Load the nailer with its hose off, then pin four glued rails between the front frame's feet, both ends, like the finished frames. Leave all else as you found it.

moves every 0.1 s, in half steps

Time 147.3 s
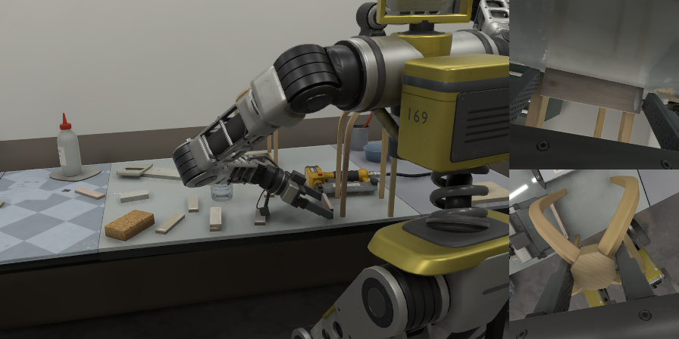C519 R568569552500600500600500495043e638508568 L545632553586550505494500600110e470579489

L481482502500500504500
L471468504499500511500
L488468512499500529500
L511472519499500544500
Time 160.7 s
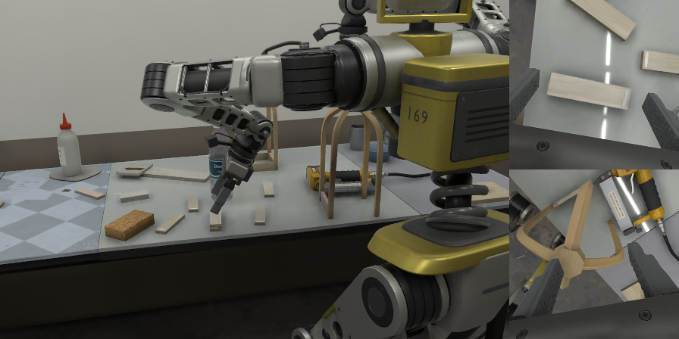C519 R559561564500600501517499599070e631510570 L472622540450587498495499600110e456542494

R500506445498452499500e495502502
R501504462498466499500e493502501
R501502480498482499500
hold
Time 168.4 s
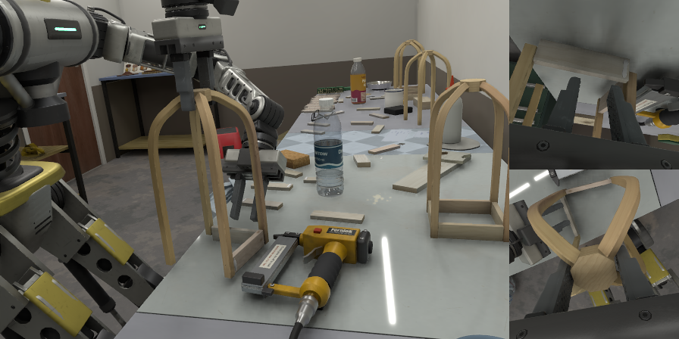C517 R476523414500600500454500411044e459459345 L488577427475577441592500460030e471514522

R506500500500492500500
R506500500500492498500
R506500502500492498500
R506502502500492500500
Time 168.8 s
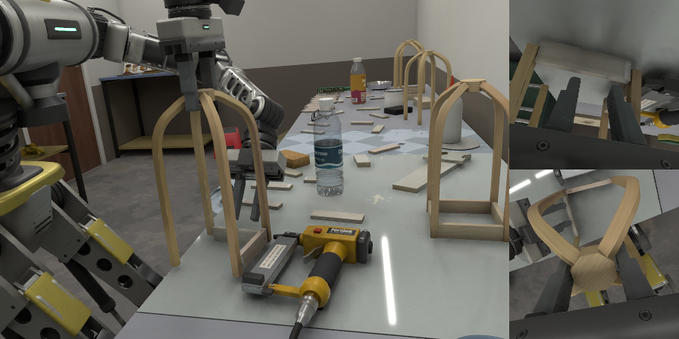C517 R478523414501600500459500409044e459459345 L488577427475577441592500461030e471514522

R508502500
R510506498500498500500
R508508496500498500500 L498500498
R506510496 L494508490
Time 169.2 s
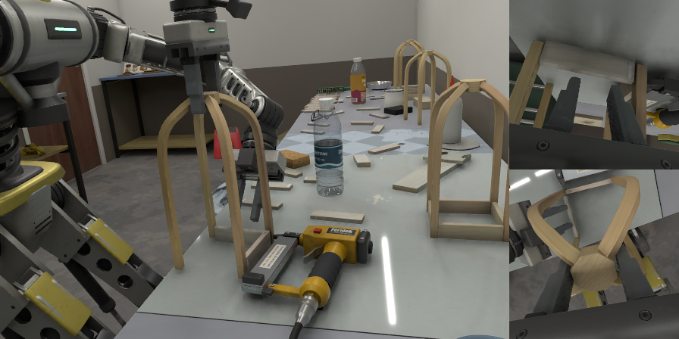C517 R479524414500600500461500408044e460460345 L488577427475577441592500461030e471514521

R504512498500500500526 L492518484
L496522490
R500502500 L500518500
L502512504
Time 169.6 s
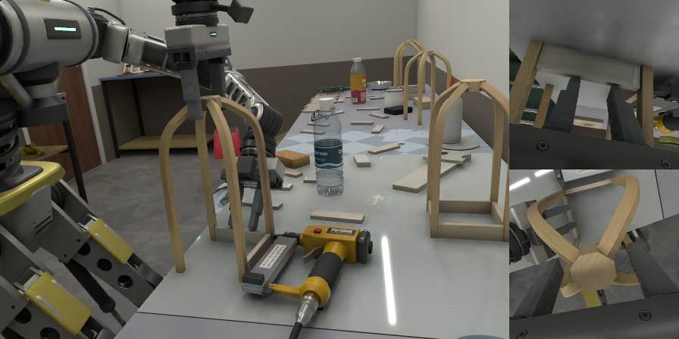C517 R480525414500600500461500408070e460461345 L487580425475576441592500460030e471516519

R500496500
R502474500
R506448498502504500540
R528446488510522500500 L502510502
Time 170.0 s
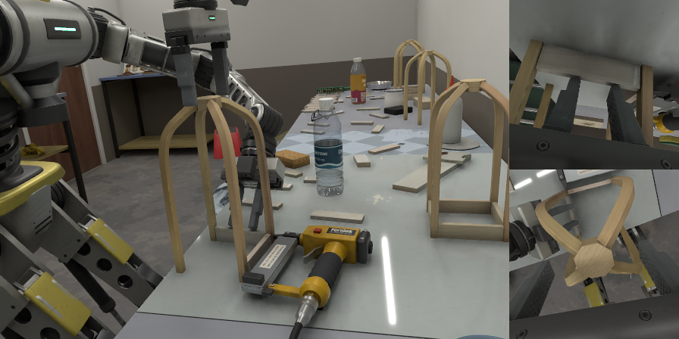C517 R480518414501600501458501409106e459459345 L487580425474576440592500460030e471516520

R554460478518542500500e478496472 L504510502
R572478470522556500500e478506468 L504510500
R580492470526562500500e482516468 L506510500
R584508468528564500500
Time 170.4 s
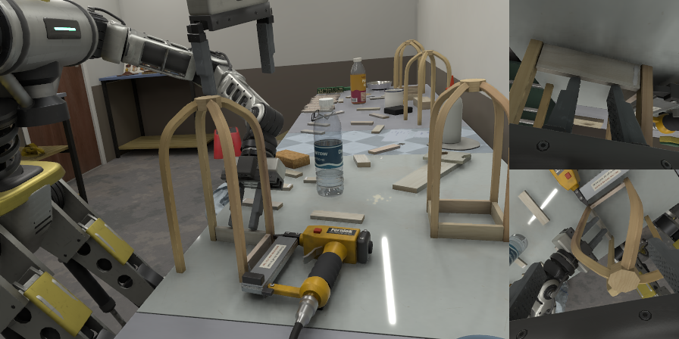C517 R496514408504598518425515436110e454461338 L487580425474576441592500460030e471516519

R584522468528564502500
R582548472528562506500
R582574474528560510500
R578592476530558512500
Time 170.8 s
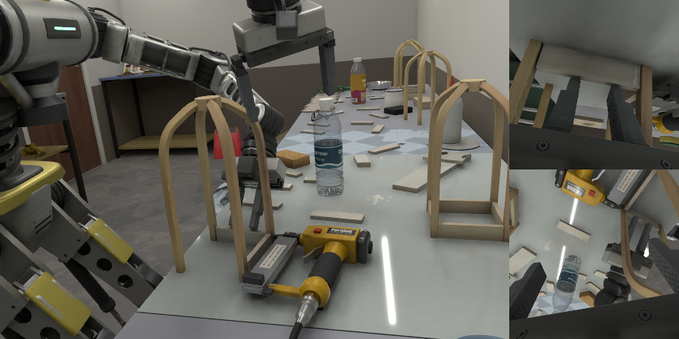C517 R514526402511593535404519480110e454470334 L487580425474576441592500460030e471516519

R572600478528554512500e510556496
R558608486526546510500e510556500
R544616494522540510500e514564506
R528624500518532508500e512564506
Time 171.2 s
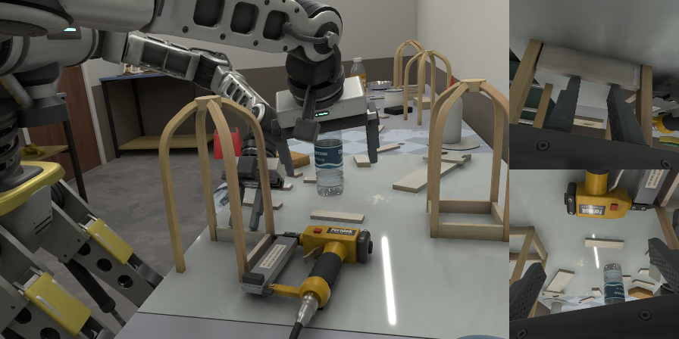C517 R525549399517587547402511516110e457483334 L487580425474576441592500460030e471516519

R514624506516524506500
R506618510514518506500
R502608510510514506500
R502586506506510504500
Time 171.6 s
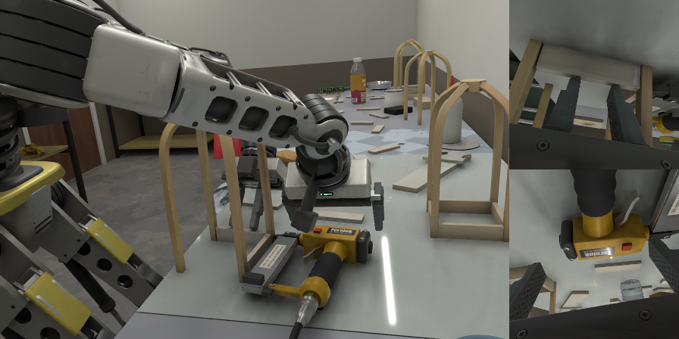C517 R526574400519583552404504529110e459497337 L487580425474576441592500460030e471516519

R500566502
R500552500
R500544502
R502526502
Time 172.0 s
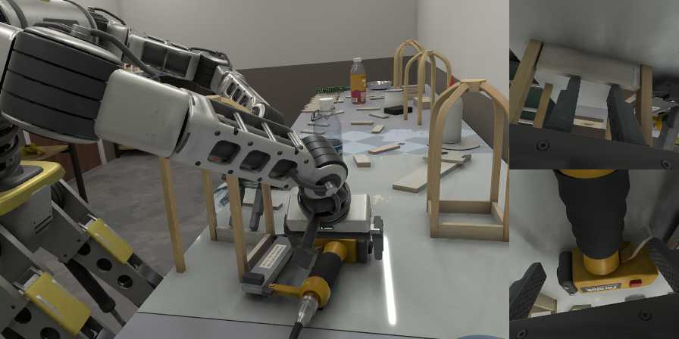C517 R526584400520583552405503530110e459505340 L487580425474576441592500460030e471516519

R502510500
hold
hold
R492502484492504504500e504480496 L502510502
R484502470484506508500e506466494 L500510504
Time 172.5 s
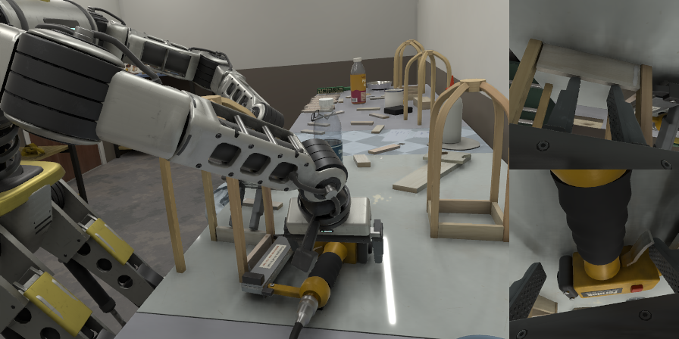C517 R526585399519584550405503531110e460504340 L487580425474576441592500460030e471516519

R482502464480508510500 L498510504
R482502464480508512500 L496510504
R482502462478508512500
R480502462478508512500
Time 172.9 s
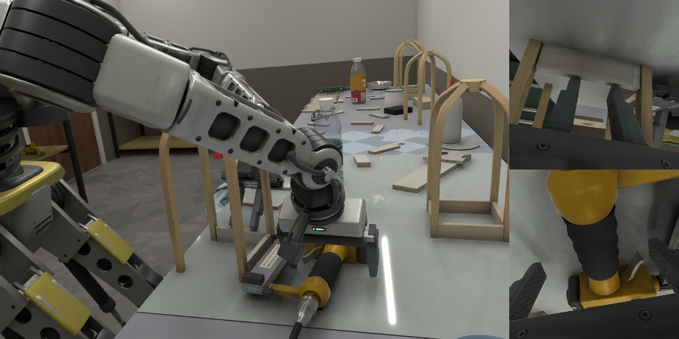C517 R522585391515592535407501536110e461497339 L487580425475576440592499461030e471516519

R480502466480506510500
R484502472484504508500
R492502482490504506500
R498500494496502502460
